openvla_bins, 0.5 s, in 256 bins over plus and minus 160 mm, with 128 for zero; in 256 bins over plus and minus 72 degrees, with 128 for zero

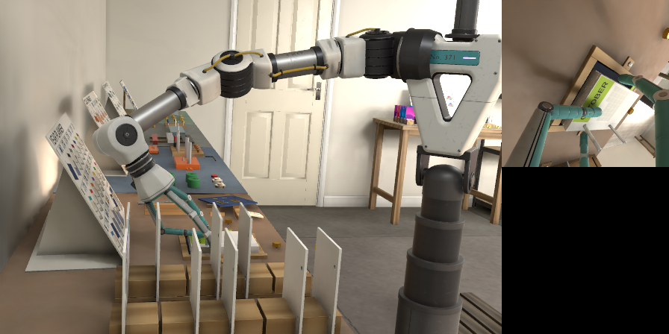R -123 171 1202, 52 81 28, 83 -55 6, 96, tips 0 23 184, 63 33 203, -62 33 202. Base. Camera 1222, 6 -98 -19

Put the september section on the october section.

128 128 128 128 128 128 156 128 128 128 128 131 127 128 131 127 128 128 128
